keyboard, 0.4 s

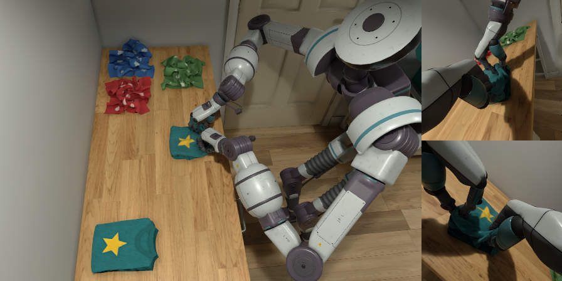R 12 1179 972, -13 99 -2, -93 -13 -34, 0, tips 17 43 153, 29 61 153, 11 65 156. L 51 1169 863, -17 97 17, 67 24 -70, 0, tips 17 -51 152, 28 -67 155, 5 -66 153. Base. Camera 2019, 4 79 61, 100 -5 0

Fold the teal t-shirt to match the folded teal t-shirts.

L> a1 r5 s2 i2 e3 j2 z16 thumb -4 47 15 index 1 -37 10 middle 0 -27 5
